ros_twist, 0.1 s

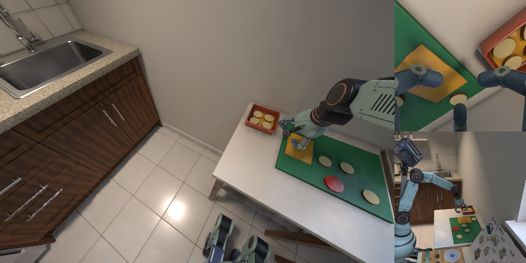R 508 67 82, 30 3 -95, 89 35 29, 47, tips 0 -32 133, 27 16 133, -27 16 132. Base. Camera 65 246 515, 50 29 -82, 50 -86 0

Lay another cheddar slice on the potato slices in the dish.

twist: {linear: {x: -0.098, y: -0.145, z: -0.068}, angular: {x: 0.11, y: 0.55, z: -0.92}}
gripper: {position: 0.048}
thumb: {thumb_x: 0.000, thumb_y: 0.000, thumb_z: 0.000}
index: {index_x: 0.000, index_y: 0.000, index_z: 0.000}
middle: {middle_x: 0.000, middle_y: 0.000, middle_z: 0.000}
cmd_vel: {linear: {x: 0.000, y: 0.000}, angular: {z: 0.00}}
